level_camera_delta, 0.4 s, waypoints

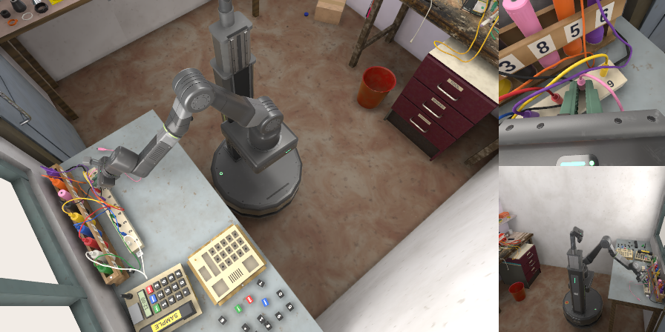R -616 1104 438, -73 68 -10, -14 -1 99, 10. Base. Camera 1155, -2 91 41, 100 2 0

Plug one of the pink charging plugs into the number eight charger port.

R499498500501500497490 B500500500
